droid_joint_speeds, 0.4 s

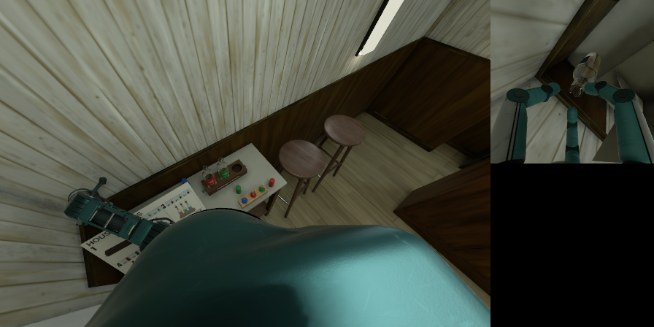R joints -46 35 68 -10 -47 -149, 511 455 1036, 12 35 -93, -90 -36 -25, 46, tips 0 -32 152, 27 15 152, -27 16 152. Torso joints 835. Base. Camera 92 -28 1715, 47 -22 -85, -41 -91 0

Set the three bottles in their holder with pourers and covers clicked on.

[-0.01, 0.00, -0.27, -0.06, 0.27, 0.09, 0.74, 0.000, 0.010, 0.001, -0.006, -0.002, 0.002, 0.004, -0.003, 0.002, 0.000, 0.000, 0.000, 0.000]
